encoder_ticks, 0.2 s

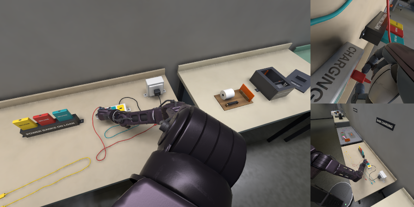R joints 16 40 -44 65 -83 -17 59, 556 -340 48, 72 -58 -38, 62 79 -4, 10, tips 13 25 91, 14 57 92, 5 37 53, -9 36 47, -19 35 43. Torso joints 805. Base. Head -61 53. Camera 87 -69 718, 29 -53 -80, -88 -48 0
2233,2505,1551,2789,1099,1853,2723,10,13,25,91,14,57,92,5,37,53,-9,36,47,-19,35,43,805,0,0,2048,1350,2648

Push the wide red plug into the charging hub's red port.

2214,2514,1563,2830,1169,1845,2642,16,14,20,91,14,59,91,5,35,59,-9,35,51,-18,33,47,805,0,0,2048,1352,2648
